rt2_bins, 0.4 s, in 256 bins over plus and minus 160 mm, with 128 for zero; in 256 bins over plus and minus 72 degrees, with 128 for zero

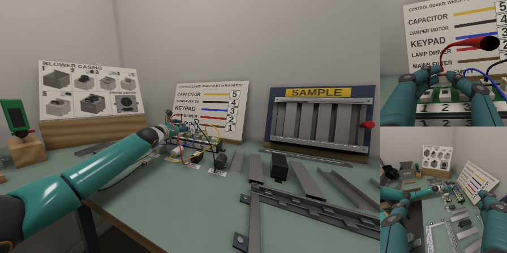R 422 -105 486, 28 86 -43, 96 -28 7, 126, tips 0 -75 146, 12 74 147, -12 74 147. L 708 343 99, 100 5 -2, 5 -98 -18, 10, tips 0 13 145, 12 -13 146, -12 -15 147. Base. Head 26 14. Camera 192 41 241, 87 43 -25, 44 -90 0

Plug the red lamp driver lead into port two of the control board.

0 128 128 128 128 128 128 0 128 128 128 128 128 128 128 128 128 128 128 117 127 128 128 255 128 128 128 128 128 128 128 128 128 128 128 128 128 128
